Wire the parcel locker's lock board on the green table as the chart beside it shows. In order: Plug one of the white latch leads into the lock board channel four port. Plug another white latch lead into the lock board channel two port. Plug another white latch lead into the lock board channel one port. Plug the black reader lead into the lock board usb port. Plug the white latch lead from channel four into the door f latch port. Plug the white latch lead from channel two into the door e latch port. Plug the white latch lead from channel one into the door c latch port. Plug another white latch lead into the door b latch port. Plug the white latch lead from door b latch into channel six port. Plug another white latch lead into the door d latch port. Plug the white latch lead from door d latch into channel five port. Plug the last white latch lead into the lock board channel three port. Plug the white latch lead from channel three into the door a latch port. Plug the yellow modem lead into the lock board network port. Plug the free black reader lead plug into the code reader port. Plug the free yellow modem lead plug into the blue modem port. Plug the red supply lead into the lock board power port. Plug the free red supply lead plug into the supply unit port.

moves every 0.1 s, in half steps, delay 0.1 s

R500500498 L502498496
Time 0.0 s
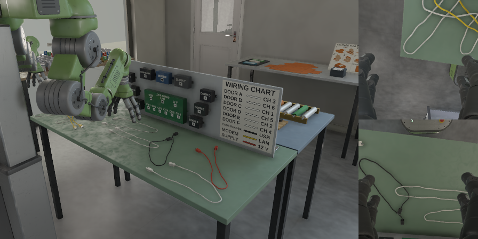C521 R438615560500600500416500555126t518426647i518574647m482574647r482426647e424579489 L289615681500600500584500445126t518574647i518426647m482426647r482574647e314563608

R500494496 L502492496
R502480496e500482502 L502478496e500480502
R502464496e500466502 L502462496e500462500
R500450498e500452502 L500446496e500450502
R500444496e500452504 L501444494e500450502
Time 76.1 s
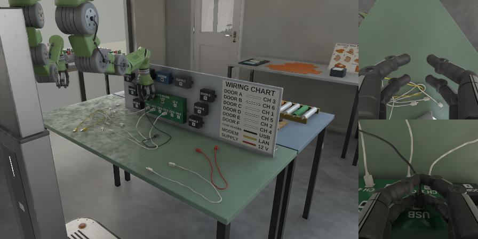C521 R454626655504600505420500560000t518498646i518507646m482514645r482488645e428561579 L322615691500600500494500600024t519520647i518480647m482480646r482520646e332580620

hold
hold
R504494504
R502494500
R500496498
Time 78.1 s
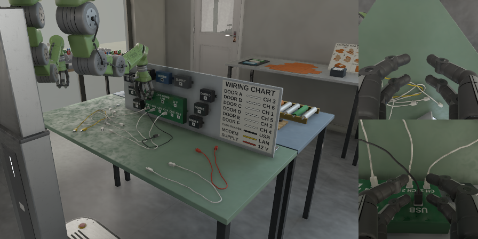C521 R450618651503600505421500561024t518479646i518520646m482520647r482479647e425561572 L322615691500600500494500600024t519520647i518480647m482480646r482520646e332580620

R442470431494476503500
R437492425494458503500
R437512427494434503500
R438526431494416503500
R440536435496406502500
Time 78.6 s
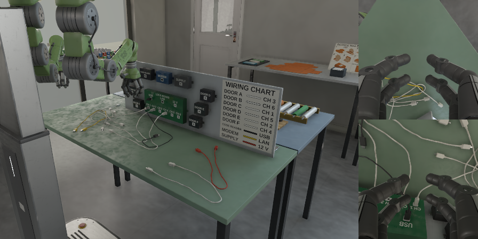C521 R434614634501600502404500529024t518480646i518520646m482520647r482480647e417566557 L322615691500600500494500600024t519520647i518480647m482480646r482520646e332580620

R442544439498404500500
R443546443498404500500e481544445
R443546447498406500500e484540451
R448546454498420502500
R452546460500436502500
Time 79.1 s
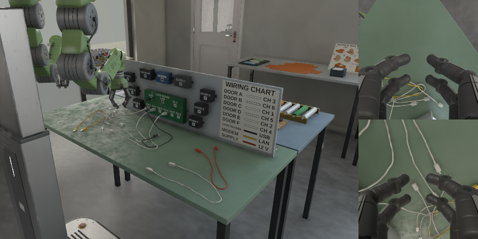C521 R419626620500600501414500448024t518480646i518520646m482520647r482480647e412576543 L322615691500600500494500600024t519520647i518480647m482480646r482520646e332580620

R461546469500460500500
R472546474500480500500
R485538485
R495528492
R500514498
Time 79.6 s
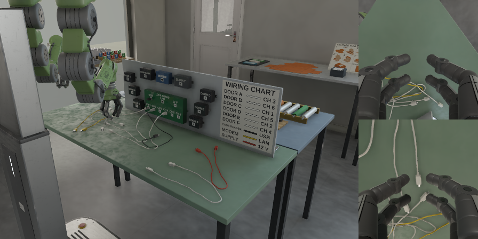C521 R412636614500600500430500429024t518480646i518520646m482520647r482480647e411580537 L322615691500600500494500600024t519520647i518480647m482480646r482520646e332580620

hold
hold
hold
R500506498500498500500
R502516498500496500500
R502530498500494500500
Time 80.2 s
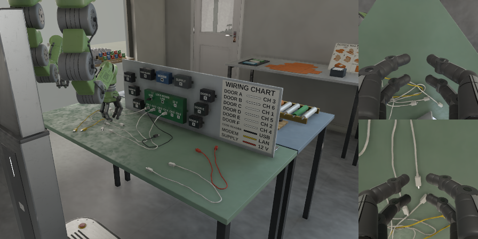C521 R412639614499600500431500428024t518480646i518520646m482520647r482480647e411581537 L322615691500600500494500600024t519520647i518480647m482480646r482520646e332580620

R504542498500492500500
R502552498
R502558498500496500500
R502558498
R502548498502498498500
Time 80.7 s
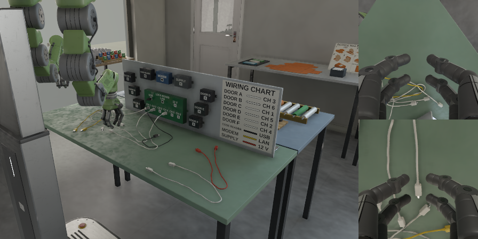C521 R412651614499600499434499425024t518480646i518520646m482520647r482480647e411584538 L322615691500600500494500600024t519520647i518480647m482480646r482520646e332580620

R500534498
R500522498
R500510498
R500504496
hold
